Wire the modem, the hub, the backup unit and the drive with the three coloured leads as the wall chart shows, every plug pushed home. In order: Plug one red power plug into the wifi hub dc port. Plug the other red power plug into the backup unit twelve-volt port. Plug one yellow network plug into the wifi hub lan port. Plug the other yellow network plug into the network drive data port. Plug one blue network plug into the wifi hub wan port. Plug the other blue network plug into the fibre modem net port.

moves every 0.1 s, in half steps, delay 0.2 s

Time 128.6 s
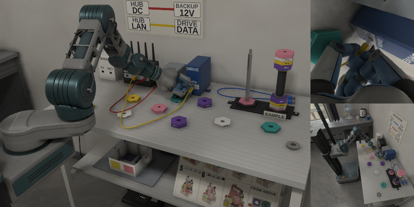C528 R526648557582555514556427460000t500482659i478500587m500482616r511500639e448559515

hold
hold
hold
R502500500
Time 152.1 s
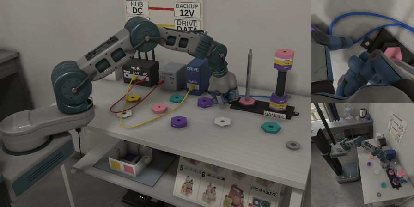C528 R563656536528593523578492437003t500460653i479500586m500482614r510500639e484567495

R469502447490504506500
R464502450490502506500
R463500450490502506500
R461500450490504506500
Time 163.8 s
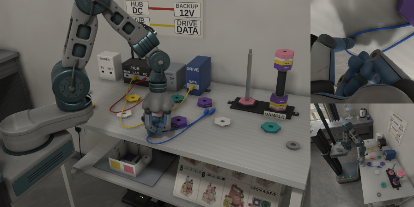C528 R491655484494598481572491431000t500465658i479500586m500482615r506500644e451535486

hold
R498504501
R498502501
R502492500
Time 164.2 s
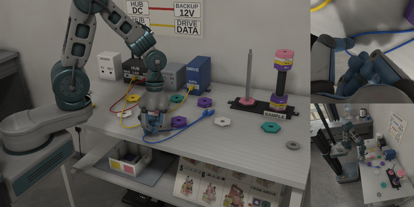C528 R488655486493598481572492431000t500466658i479500586m500482615r506500644e449535487

R508478500e491494487
R519468505500498498500
R531468509505498497500
R546468521507498496500
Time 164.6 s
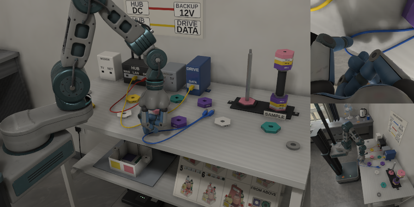C528 R489653486493598480572492431002t500461659i479500586m500482615r506500644e448534486

R559470528510498494500
R564478532512496493500
R569484531512496493500
R571494531513496491500
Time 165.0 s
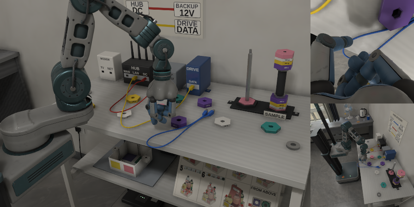C528 R498645490496599485573493432003t500461659i479500586m500482615r506500644e448534485

R575502532513496491500
R575506530513496491500
R575508530513496491500
R575508532513496491500
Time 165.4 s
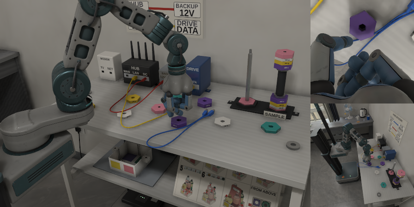C528 R513644498502600494575494434003t500461659i479500586m500482615r506500644e456537485

R575508532513496489500
R575510530513496489500
R567508528513496491500
R543504518
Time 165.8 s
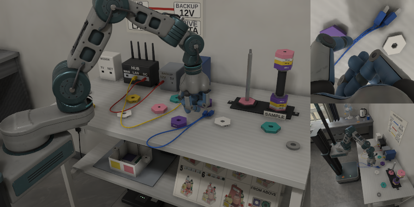C528 R530645505508600503576495436003t500461659i479500586m500482615r506500644e465543486

hold
R500500502
hold
R500500500500500498500
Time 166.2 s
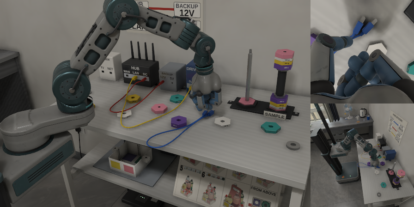C528 R540646509512599508577496437003t500461659i479500586m500482615r506500644e471547486

R500500500
R508502510502500499500
R526506529505500495500
R537508544506500491500
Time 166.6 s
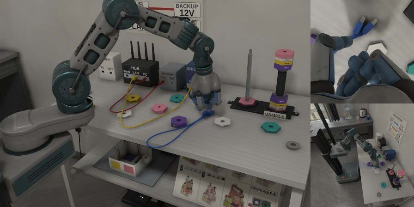C528 R539646509513599509577495437003t500461659i479500586m500482615r506500644e471547486

R538510546508500492500
R534510539508500492500
R528514529506500493500
R518516521503500495500
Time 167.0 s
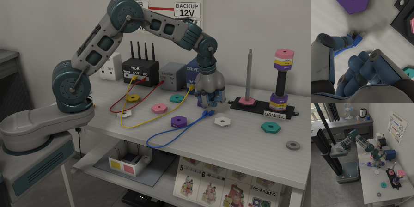C528 R546648517517598513577495437003t500461659i479500586m500482615r506500644e474551489

R509520513
R503518503
R497518497
R493512496
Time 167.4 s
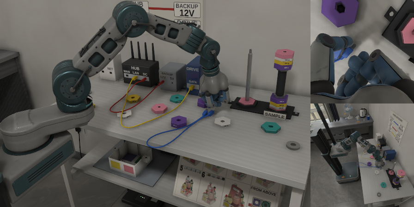C528 R551651522520597516577494436003t500461659i479500586m500482615r506500644e477555491

R489504495
R483500494
R479500495
R476500496
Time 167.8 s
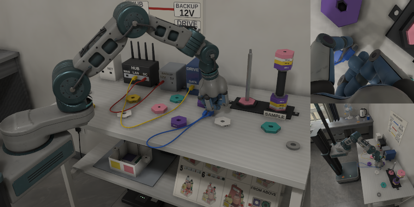C528 R549654522521597516577494436003t500461659i479500586m500482615r506500644e477555491

R476500496
R477500493
R476500490
R476500490
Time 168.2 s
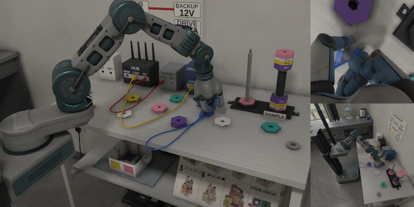C528 R544654521521597516577494436003t500461659i479500586m500482615r506500644e474552491

R476500490
R476500488
R477500484
R481496485
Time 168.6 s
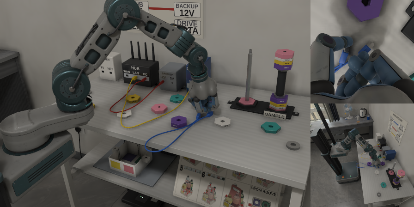C528 R539654519521596516577494436003t500461659i479500586m500482615r506500644e471548490

R486492489
R495484495502500500500
R506474501503500503500
R514476503509500506500
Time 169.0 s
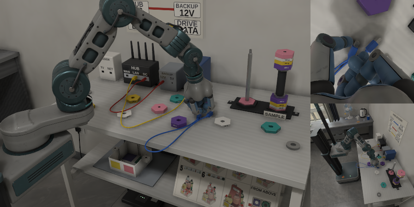C528 R535653516521597516577494436003t500461659i479500586m500482615r506500644e468545488

R518488502518502510500
R518498500525504516500
R521504499530504520500
R521506499532502520500
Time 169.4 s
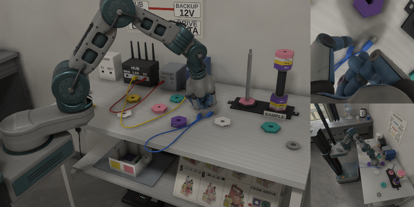C528 R537649516517596523577502436003t500461659i479500586m500482615r506500644e470546484

R521506499534502520500
R521506499534502520500
R521508499534504520500
R515508497527502517500
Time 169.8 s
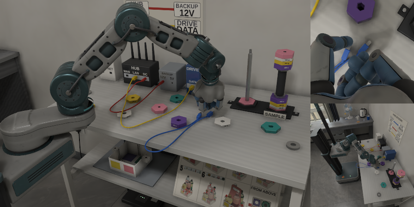C528 R542650517502589545572530438003t500461659i479500586m500482615r506500644e484559471

hold
R500500500506500501500
hold
hold
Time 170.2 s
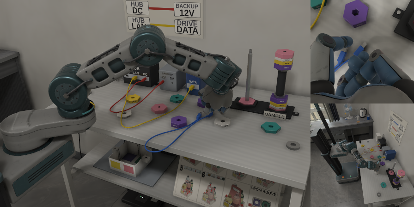C528 R544651517494582557568545442003t500461659i479500586m500482615r506500644e490568466

hold
R500514502497500497500
R501526502495500495500
R501528502495500495500
